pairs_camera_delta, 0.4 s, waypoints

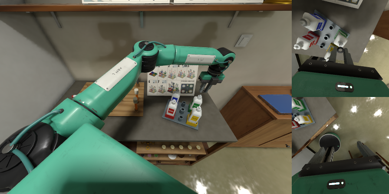R 512 71 199, 0 70 72, 87 35 -34, 110. L 361 -42 608, 0 70 72, 100 1 0, 23. Base. Head 29 46. Camera 1487, 0 -70 -72

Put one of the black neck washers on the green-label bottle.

R: position x=-1 y=+0 z=+0 rotation rx=-0.1 ry=+0.0 rz=+0.0 | L: position x=+2 y=+9 z=+11 rotation rx=+0.2 ry=+0.2 rz=-0.1 grip=-2 | base forward=+0 left=+0 turn_left=+0.0
